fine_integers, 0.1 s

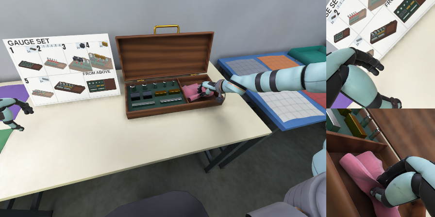R 574 -360 35, 20 9 -98, 89 39 22, 0, tips 16 37 102, 17 50 105, 3 46 104. L 485 351 152, 0 0 -100, -100 0 0, 56, tips 13 -5 104, 18 -73 105, 4 -74 105. Base. Head -14 43. Camera 141 -20 518, 61 -18 -77, -25 -97 3
57440,-35989,3511,16483,25168,2766,0,1564,3717,10210,1719,5000,10503,305,4619,10405,48525,35085,15243,22253,-22168,-12,5557,1283,-531,10415,1783,-7341,10515,355,-7357,10526,0,0,0,-2502,7513

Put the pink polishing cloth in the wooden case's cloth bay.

57343,-35979,3107,16447,25313,2705,0,1688,6162,8802,1642,2918,9513,387,3754,9947,48512,35079,15252,22253,-22168,-12,5569,1286,-515,10413,1779,-7362,10514,359,-7378,10528,-3,-17,-3,-2481,7516
